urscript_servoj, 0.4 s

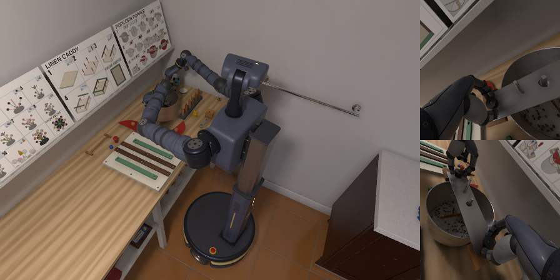R joints 63 26 -24 48 63 -83 -52, 701 -286 999, 0 0 -100, 60 80 0, 27, tips 15 26 124, 24 68 126, 6 68 125, -10 40 66, -21 39 60. L joints 76 1 -78 70 35 -94 86, 636 -38 1000, 1 0 -100, -92 -39 0, 28, tips 15 -25 124, 23 -68 125, 6 -68 126, -10 -40 66, -21 -39 60. Torso joints 742. Base. Camera -334 761 2090, 36 -56 -75, -79 -60 7
servoj([1.1068, 0.4463, -0.4162, 0.8388, 1.1058, -1.4559, -0.8992]) # right
rq_move(183) # right
set_thumb([0.015, 0.026, 0.124]) # right
set_index([0.024, 0.068, 0.126]) # right
set_middle([0.006, 0.068, 0.125]) # right
set_ring([-0.010, 0.040, 0.066]) # right
set_little([-0.021, 0.039, 0.060]) # right
servoj([1.3278, 0.0216, -1.3565, 1.2256, 0.6177, -1.6453, 1.5014]) # left
rq_move(182) # left
set_thumb([0.015, -0.025, 0.124]) # left
set_index([0.023, -0.068, 0.125]) # left
set_middle([0.006, -0.068, 0.126]) # left
set_ring([-0.010, -0.040, 0.066]) # left
set_little([-0.021, -0.039, 0.060]) # left
set_torso([0.742])
set_base([0.000, 0.000, 0.0000])

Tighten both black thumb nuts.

servoj([1.2088, 0.4024, -0.4341, 0.6234, 1.1610, -1.5231, -1.1678]) # right
rq_move(232) # right
set_thumb([0.016, 0.034, 0.123]) # right
set_index([0.024, 0.064, 0.125]) # right
set_middle([0.006, 0.064, 0.124]) # right
set_ring([-0.010, 0.040, 0.065]) # right
servoj([1.3552, -0.0498, -1.3822, 1.1188, 0.6450, -1.7355, 1.6549]) # left
rq_move(232) # left
set_thumb([0.016, -0.031, 0.123]) # left
set_index([0.024, -0.064, 0.124]) # left
set_middle([0.006, -0.062, 0.124]) # left
set_ring([-0.010, -0.040, 0.065]) # left
set_base([0.000, 0.000, -0.0002])
